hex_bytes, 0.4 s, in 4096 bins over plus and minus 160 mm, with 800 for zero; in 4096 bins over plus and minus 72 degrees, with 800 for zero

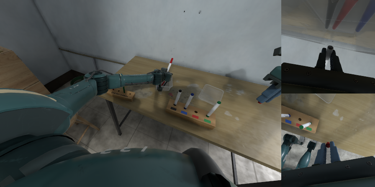R 436 273 241, 0 100 0, 99 0 13, 12. L 184 425 616, 48 38 79, -86 0 52, 13. Base. Camera 496, 0 72 70, 100 0 0

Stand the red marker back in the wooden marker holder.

800800800800800800FFE5F57FC7AD800800800FFC800800800
